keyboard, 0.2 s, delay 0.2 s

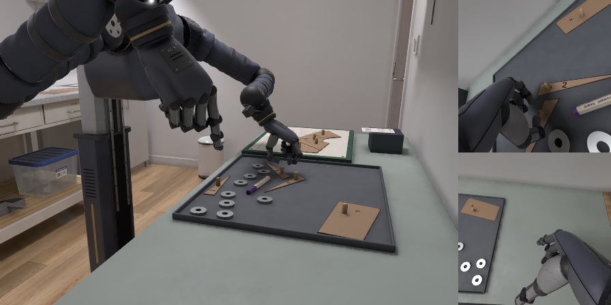R -59 108 580, -8 84 54, 74 41 -53, 72, tips 15 -12 123, 15 106 124, 6 44 75, -10 40 66, -21 39 60. L 163 327 1088, 0 100 0, -94 0 34, 11, tips 17 -28 106, 18 -66 108, 6 -44 74, -10 -40 65, -22 -39 59. Base. Camera 363, 0 26 97, 100 0 0

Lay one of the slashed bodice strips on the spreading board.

L> f9
